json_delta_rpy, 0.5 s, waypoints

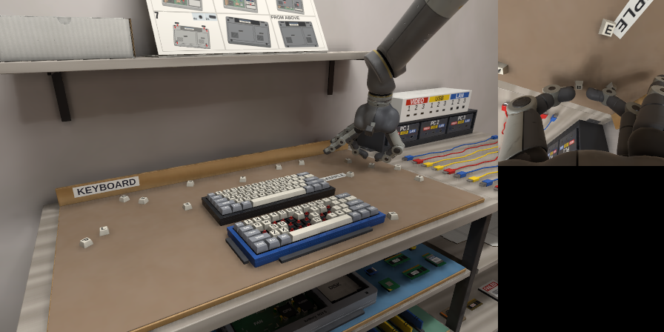R 507 -557 44, 10 -23 -97, 99 13 7, 17, tips 0 -22 157, 30 124 158, 0 19 160, -30 125 157. Base. Camera 203 349 352, 61 -71 -35, -76 -65 -2

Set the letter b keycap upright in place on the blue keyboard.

{"arm": {"position": {"x": 1.0, "y": -12.3, "z": -2.3}, "rotation": {"roll": -0.7, "pitch": -0.4, "yaw": -0.5}, "thumb": {"thumb_x": 0.0, "thumb_y": -0.5, "thumb_z": -0.2}, "index": {"index_x": 0.0, "index_y": 0.8, "index_z": -0.3}, "middle": {"middle_x": 0.0, "middle_y": -0.4, "middle_z": -0.6}, "ring": {"ring_x": 0.0, "ring_y": -0.3, "ring_z": -0.2}}}
